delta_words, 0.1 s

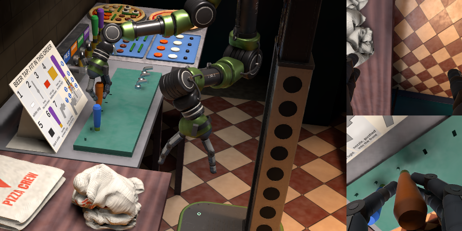R -228 894 1683, 0 100 0, 58 0 81, 16, tips 0 -16 145, 12 18 147, -12 18 146. L 89 827 1179, -12 98 -15, 99 10 -13, 126, tips 0 75 145, 12 -74 147, -12 -74 147. Base. Camera 994, 3 50 87, 100 -6 0

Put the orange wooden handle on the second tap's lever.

R left 13 up 35 away 53 tipaway 1 ccw 5 close 15t500512495i500489496m500489496 L right 0 tipaway 0 B500500500
